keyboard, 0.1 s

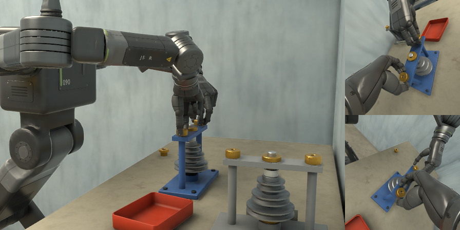R 22 191 987, -1 100 0, 12 0 99, 34, tips 16 21 124, 24 70 126, 6 70 125, -10 42 59, -22 41 54. L 76 191 1132, 0 100 0, -43 -1 90, 34, tips 15 -22 124, 24 -71 125, 6 -71 125, -10 -41 58, -22 -41 52. Base. Camera 1168, 0 15 99, 100 1 0

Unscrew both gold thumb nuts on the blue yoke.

R> e7 x1 ring 0 1 1 little 0 0 1 L> r1 e7 ring 0 0 3 little -1 0 2
